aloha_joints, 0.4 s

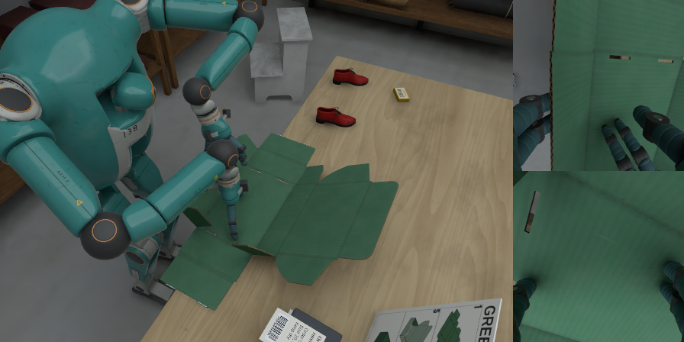R joints 66 37 -59 99 63 -91 -41, 452 -81 818, 7 3 -100, -33 94 1, 125, tips 0 -72 146, 12 71 147, -12 70 146. L joints 87 44 -85 127 -126 82 100, 386 56 868, 36 -5 -93, 93 -10 36, 70, tips 0 43 145, 12 -43 146, -12 -44 146. Torso joints 472. Base. Camera 721 -621 1674, -23 62 -75, 94 34 -1
[1.516, 0.774, -1.489, 2.219, -2.191, 1.430, 1.738, 0.55, 0.000, 0.043, 0.145, 0.012, -0.043, 0.146, -0.012, -0.044, 0.146, 1.158, 0.654, -1.032, 1.727, 1.098, -1.588, -0.709, 0.99, 0.000, -0.072, 0.146, 0.012, 0.071, 0.147, -0.012, 0.070, 0.146, 0.472, 0.000, 0.000, 0.000]

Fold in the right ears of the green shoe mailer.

[1.569, 0.757, -1.415, 1.929, -1.838, 1.368, 1.392, 0.55, 0.000, 0.044, 0.145, 0.012, -0.044, 0.147, -0.012, -0.043, 0.146, 1.125, 0.662, -1.028, 1.716, 1.108, -1.547, -0.732, 0.87, 0.000, -0.058, 0.149, 0.012, 0.066, 0.148, -0.012, 0.070, 0.147, 0.471, 0.000, 0.000, 0.000]
